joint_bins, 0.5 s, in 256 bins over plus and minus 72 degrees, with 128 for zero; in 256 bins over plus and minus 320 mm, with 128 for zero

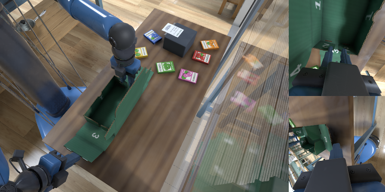R joints 23 7 77 37 -97 -22, 455 -232 51, 6 63 -77, 1 -77 -63, 0. L joints -17 5 91 0 -96 -73, 456 99 66, 2 0 -100, -100 0 -2, 26. Torso joints 832. Base. Camera 692 -230 668, -21 43 -88, 88 48 3

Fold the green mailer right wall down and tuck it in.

128 129 127 129 126 127 176 128 128 128 128 128 128 74 128 128 128 128
